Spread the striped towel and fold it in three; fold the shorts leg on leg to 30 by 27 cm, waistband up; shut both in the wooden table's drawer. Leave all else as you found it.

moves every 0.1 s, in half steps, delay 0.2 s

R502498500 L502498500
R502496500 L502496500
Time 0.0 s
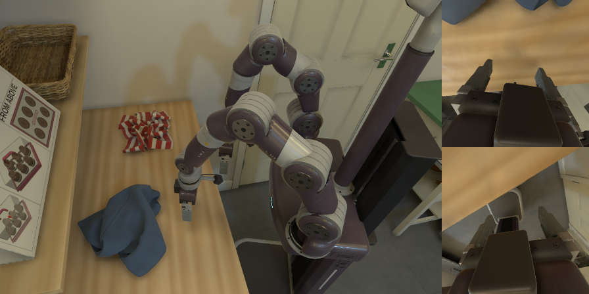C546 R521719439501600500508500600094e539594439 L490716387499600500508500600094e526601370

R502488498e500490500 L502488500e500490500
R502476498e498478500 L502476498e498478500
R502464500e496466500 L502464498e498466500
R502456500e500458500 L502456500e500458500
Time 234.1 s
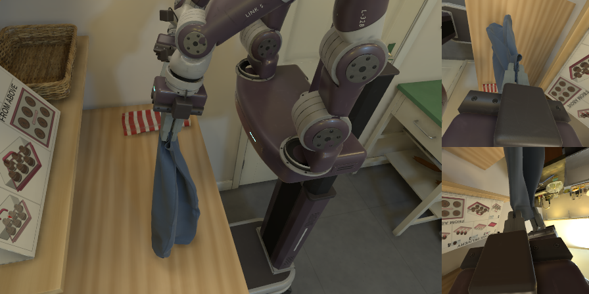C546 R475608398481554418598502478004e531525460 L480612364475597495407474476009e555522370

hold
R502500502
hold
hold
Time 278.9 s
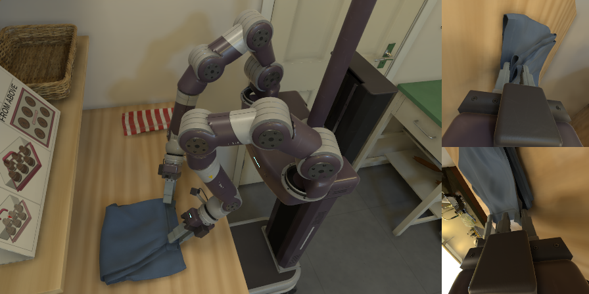C546 R473720392492571430508571570027e499614443 L479722359429566474438425478026e498619375

R504486512 L514490504500500500503
R504484516 L518488506
R504482518500498500503 L518488506
R504482518 L518488508
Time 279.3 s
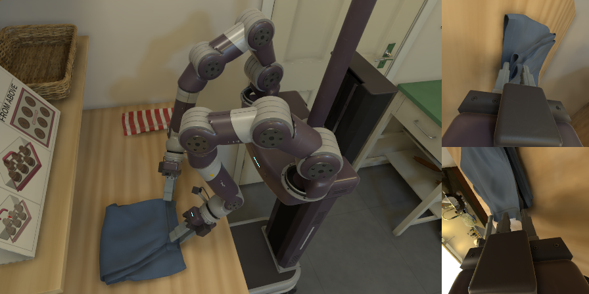C546 R473718394492571430508571570027e500612444 L481721360430566474437425478029e498618376

R502482516 L520486508
R502484516 L518486506
R502484514 L514490504
R504488510 L512492504
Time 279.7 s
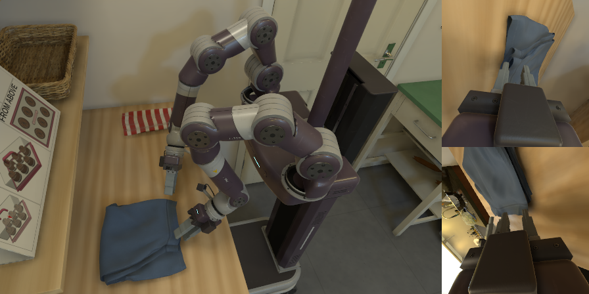C546 R473714397492571430508571570030e500608447 L485718361430566474437425478029e499617378

R502490506 L508494504
hold
R502498502 L504498500
hold
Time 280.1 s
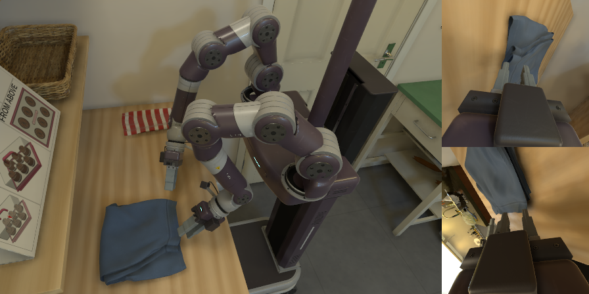C546 R473712400492571430508571570030e501606449 L487716362430566474437425478029e500616380

hold
R502496494502500500500 L500494498502502500500
R500494488504498502495 L498486498504504500496
R496492480506496504500 L494480494506506498500
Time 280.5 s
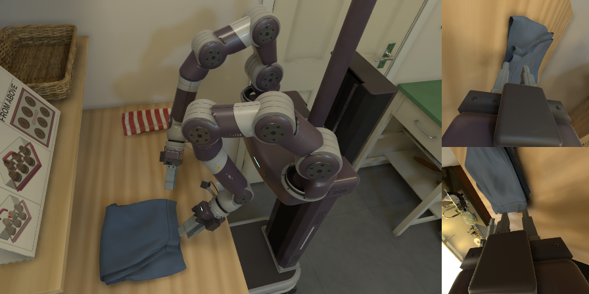C546 R473712400492571430508571570030e501606449 L487716362430566475437425478029e500616380

R494490476508494504496 L490478492506508496496
R492492472508496504500 L486484492508508496500
R488496468506496504497 L480490492508508498496
R484502466 L474496490
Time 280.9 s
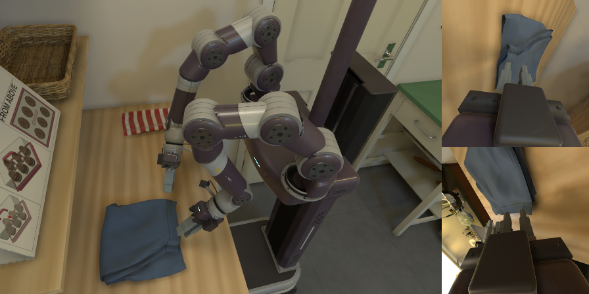C546 R472710396493574433504567574020e501604446 L485713361430569480435427478021e500610373

R480506464500500500496 L470500488502502500497
R478510468 L466502488
R480512472 L468506488
R486516478 L474508492
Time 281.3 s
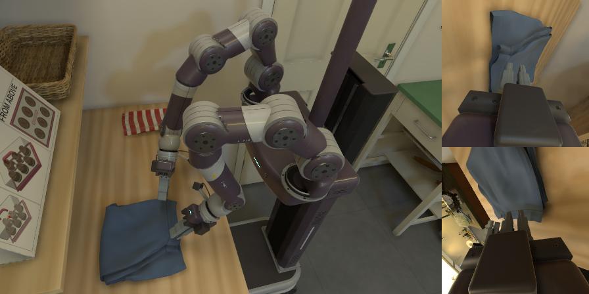C546 R468712388493575434502566575013e500605441 L479712358430569484434428478014e501606366

R490518484500500502500 L482512494
R494522492 L488518496
R496524494 L492526498
R498522498 L496524500
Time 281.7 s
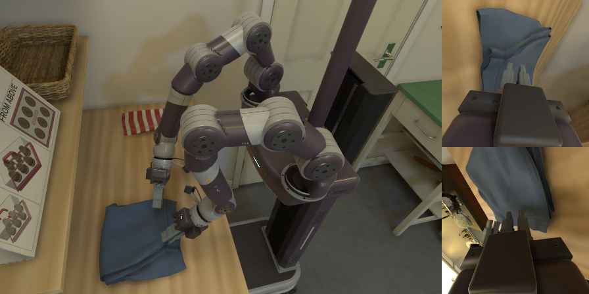C546 R465716384493575434502566575013e497610438 L473715357430570484434428478014e500607364

R500516500 L498516502
R502508502 L500506502
hold
R502498500
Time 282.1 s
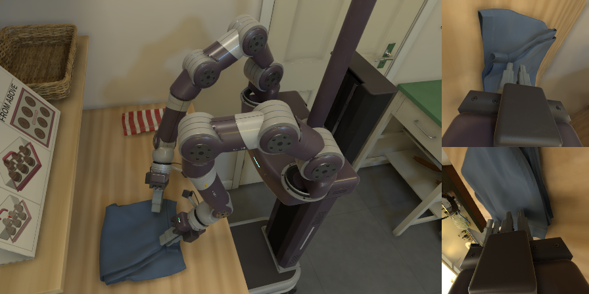C546 R464720383493575434502566575013e496615437 L472719356430570484434428478014e499612363

hold
L502500500
hold
R500500502
R502502502 L502502500
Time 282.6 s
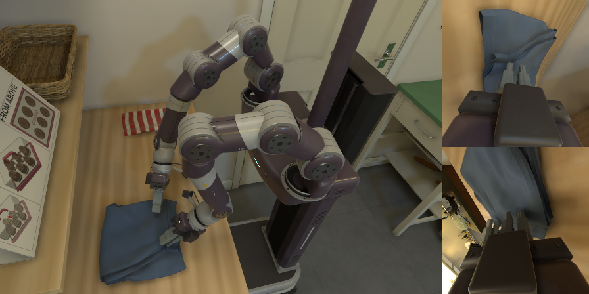C546 R464720383493575434502566575013e496615437 L472720356430570485434428478014e499612363

R502504500 L502504500
R502506500 L502506502
R500506500 L502506502
R502506502 L502506500
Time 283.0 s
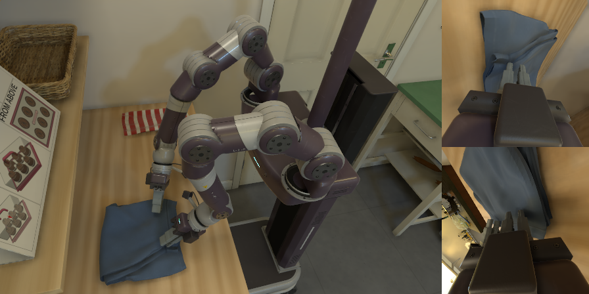C546 R464721383493575434502566575013e496616437 L472720356430570485434428478014e498613363

R502504502 L502506500
R502504502 L502506500
R502506500 L502506502
R502506500 L502506502
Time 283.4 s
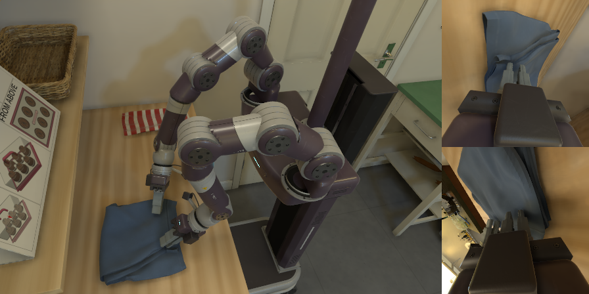C546 R464723383493575434502566575013e496617436 L472722356430570484434428478014e498615363

R502506500 L502506500
R502506502 L502506500
R502506502 L502506500
R502496500 L502496500
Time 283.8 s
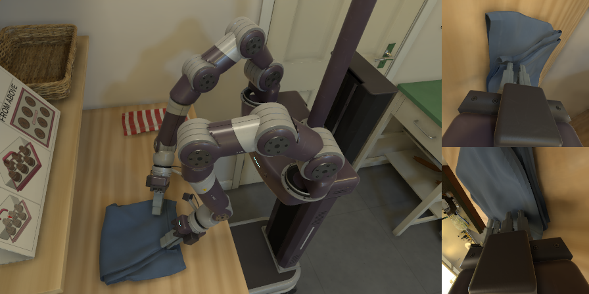C546 R464724383493575434502566575013e495619436 L472723356430569484434428478014e498616363

L502496500
hold
hold
hold
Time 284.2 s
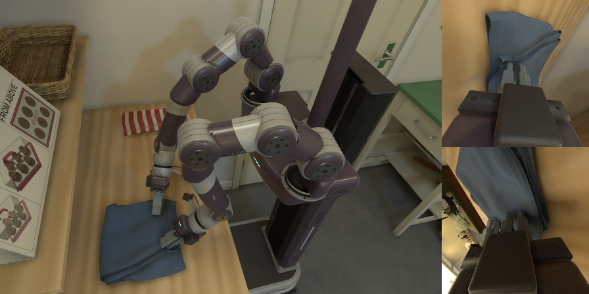C546 R464724383492575434502566575013e496619436 L473723356430569485434428478014e498616363

hold
R502502502
R502504502 L500502500
hold
R502500500
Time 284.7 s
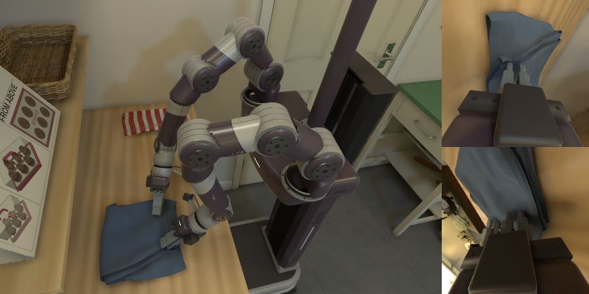C546 R464725383493575434502566575013e496619436 L472723356430569485434428478014e498616363

hold
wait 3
B499500500
B498500500
B498500500
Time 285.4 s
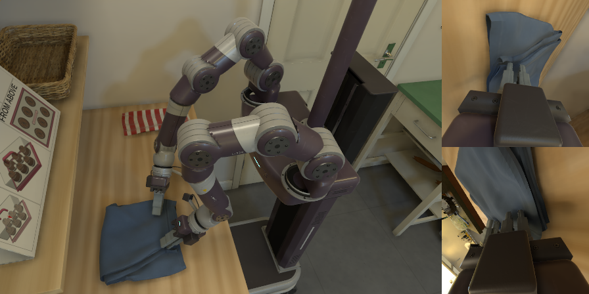C546 R464725383492575434502566575013e495619436 L472724356430569485434428478014e498616363

L504500502 B497500500
B496500500
B496500500
B496500500
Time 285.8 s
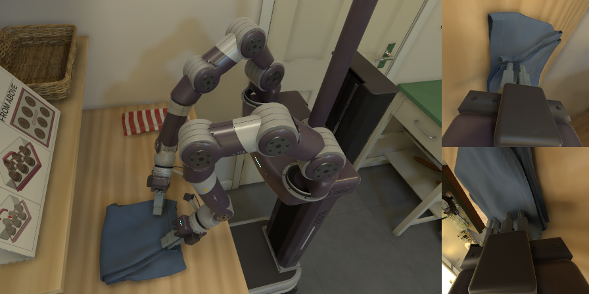C546 R465725383492575434502566575013e496619437 L473724357430569484434428478013e499617363

B495500500
B495500500
B495500500
B495500500
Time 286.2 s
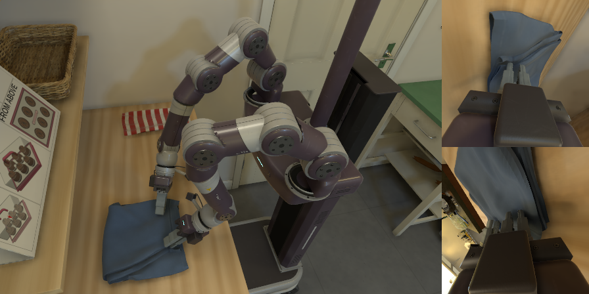C546 R467725384492575434502566575013e498619437 L475724357430569484434428478013e501617364

B494500500
B494500500
B495500500
B495500500
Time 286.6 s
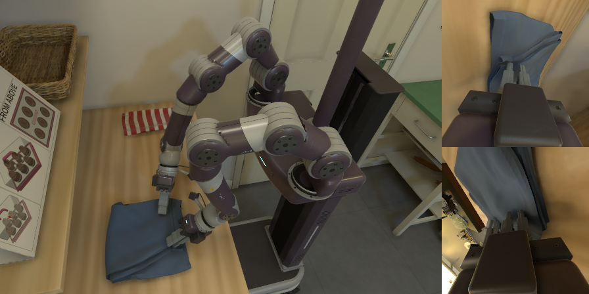C546 R469725384492575434502566575013e500619438 L477724358430569484434428478013e503617365

B495500500
L502500500 B496500500
B497500500
B497500500
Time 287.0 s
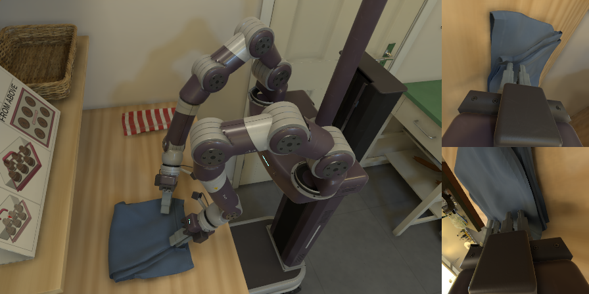C546 R471725385492575434502566575013e502619438 L479724358430569484434428478013e505617365

B497500500
hold
hold
hold
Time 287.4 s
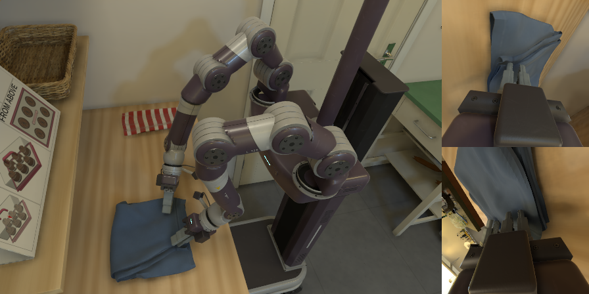C546 R472725385492575434502566575013e504619438 L481724358430569484434428478013e506617365

hold
R502498500 L502498500500500500500
hold
B499500500
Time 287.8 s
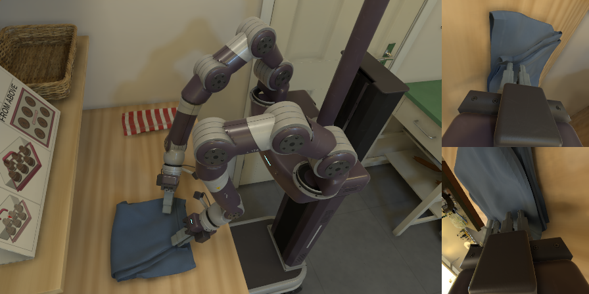C546 R472725385492575434502566575013e504619438 L481724358430569484434428478014e506617365

hold
B498500500
hold
B498500500
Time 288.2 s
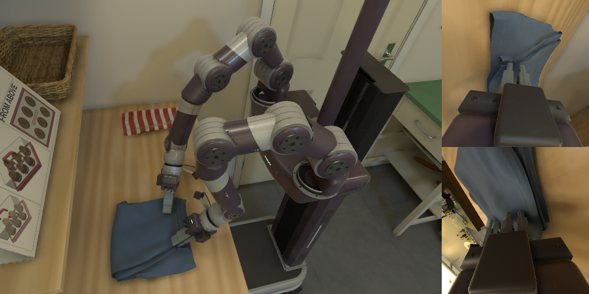C546 R472724385492575434502566575013e504619439 L481723358429569484434428478014e507616365

B497500500
B497500500
B497500500
B496500500
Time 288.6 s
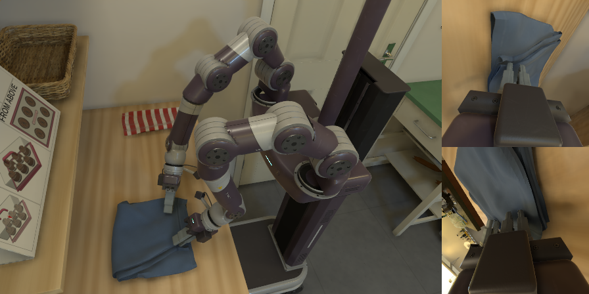C546 R473724385492575434502566575013e505619439 L482723359430569484434428478014e507616366

B496500500
B496500500
B496500500
B495500500
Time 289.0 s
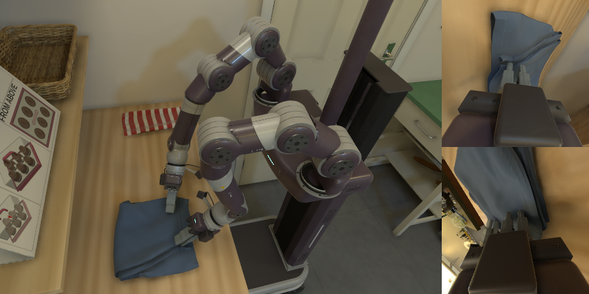C546 R475724386492575434502566575013e506619439 L483723359429569484434428478014e509616366

B495500500
B495500500
B495500500
B495500500
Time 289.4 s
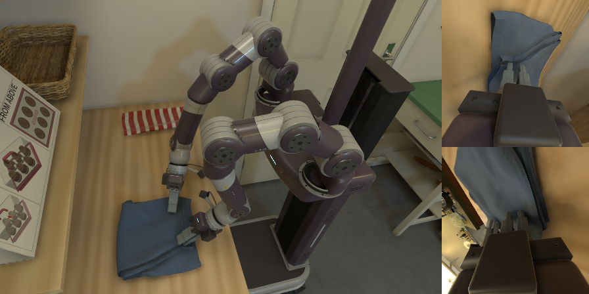C546 R477724386492575434502566575013e508619440 L485723360429569484434428478014e511616366

B495500500
B494500500
B494500500
B494500500
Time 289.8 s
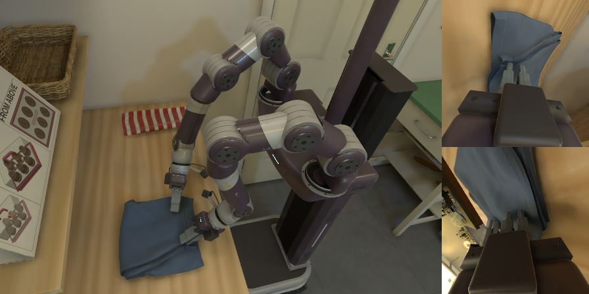C546 R479724387492575434502566575013e510619440 L487723360430569484434428478014e513616367

B495500500
B495500500
B494500500
B494500500
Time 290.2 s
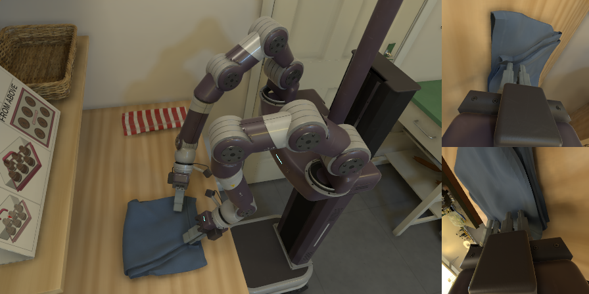C546 R481724387492575434502566575013e513619441 L490723361429569484434428478014e515616368

B495500500
B495500500
B495500500
B495500500
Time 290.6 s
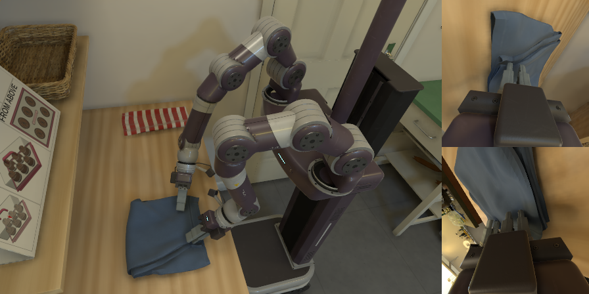C546 R484724388492575434502566575013e515619441 L492723361429569484434428478014e517616368

B495500500
B495500500
B496500500
B496500500
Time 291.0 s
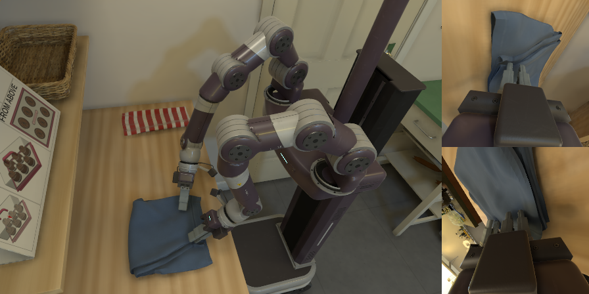C546 R486724389492575434502566575013e517619442 L494723362429569484434428478014e519616369

B496500500
B497500500
B497500500
B497500500
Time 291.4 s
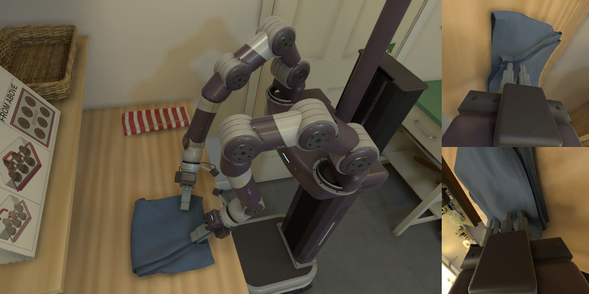C546 R487724389492575434502566575013e519619442 L496723362430569484434428478014e521616369

B497500500
hold
B499500500
B499500500
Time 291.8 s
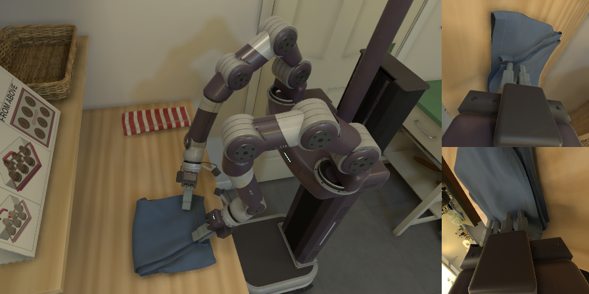C546 R488724389492575434502566575013e520619443 L497723363429569484434428478014e522616369

hold
hold
hold
B499500500
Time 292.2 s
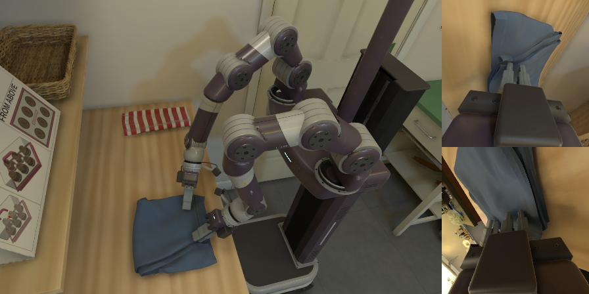C546 R489724389492575434502566575013e520619443 L497723363429569484434428478014e523616370

hold
B498500500
hold
B498500500
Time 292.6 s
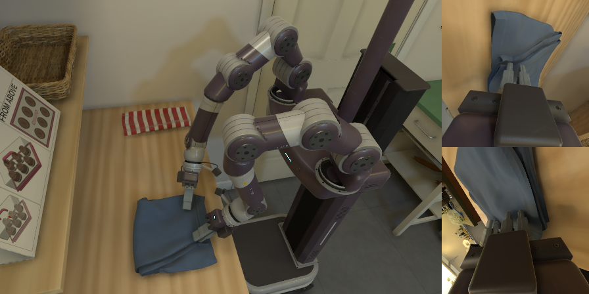C546 R489724389492575434502566575013e521619443 L497723363429569484434428478014e523616370

B497500500
B496500500
B496500500
B496500500
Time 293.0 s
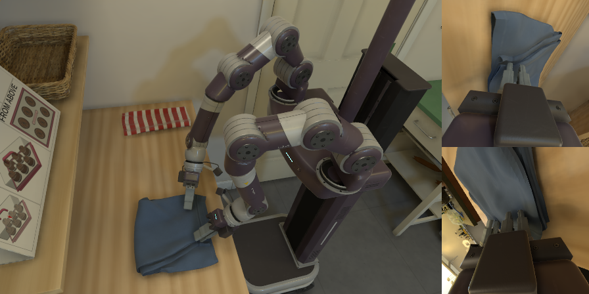C546 R490725390492575434502566575013e521619443 L498724363430569484434428478014e524616370

B496500500
B496500500
B495500500
B495500500
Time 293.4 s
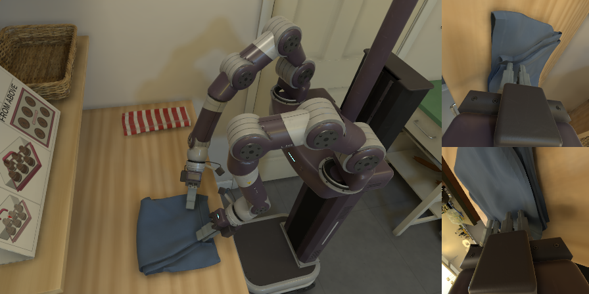C546 R492724390492575434502566575013e523619444 L500723364430569484434428478014e526616370

B495500500
B495500500
B494500500
B494500500
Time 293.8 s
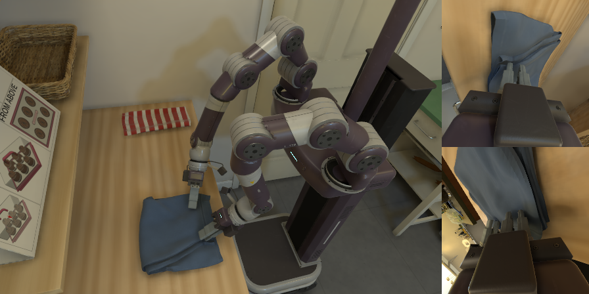C546 R494724391492575434502566575013e525619444 L502723364429569484434428478014e528616371

B494500500
B495500500
B495500500
B495500500
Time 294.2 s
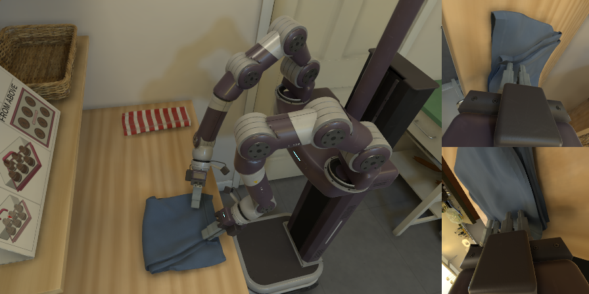C546 R496724391492575434502566575013e527619445 L505723365429569484434428478014e530616371

B495500500
B495500500
B495500500
B495500500
